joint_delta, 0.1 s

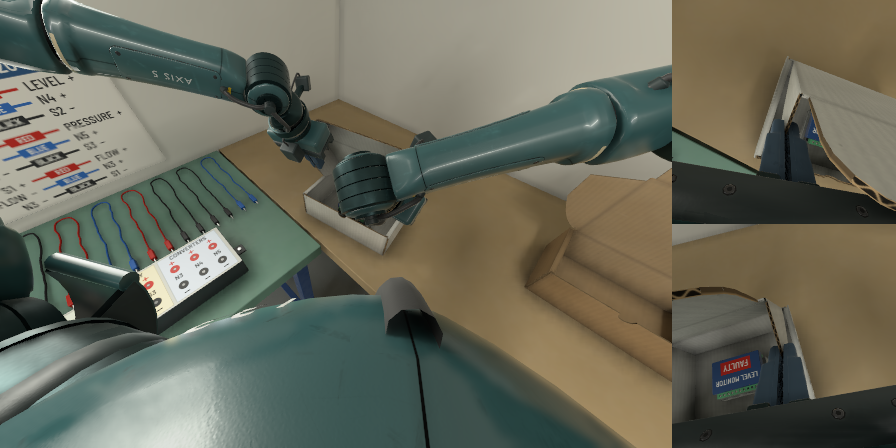R joints 105 7 -107 116 -119 101 134, 434 -25 146, 67 -28 -68, -42 -91 -4, 2. L joints 122 43 -126 113 -95 51 56, 508 162 147, 43 -16 -89, -26 -96 4, 2. Torso joints 398. Base. Head 14 52. Camera 102 18 459, 60 15 -78, 24 -97 0

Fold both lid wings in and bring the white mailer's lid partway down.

R511416407515454532616501 L443572507592265467641501 B500500500
